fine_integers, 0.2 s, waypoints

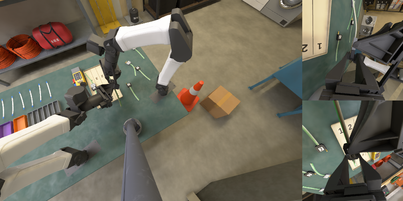R 270 -73 118, 31 32 -90, 21 90 39, 31. L 241 -57 117, 2 -92 -39, -6 -39 92, 27. Camera -118 -37 619, 27 -24 -93, -66 -75 0
26988,-7292,11814,3878,27985,5311,3121,24120,-5704,11685,19717,-426,632,2702

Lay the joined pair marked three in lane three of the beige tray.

26988,-7292,11814,3878,27985,5311,2121,24128,-5360,11908,19731,-403,560,2702
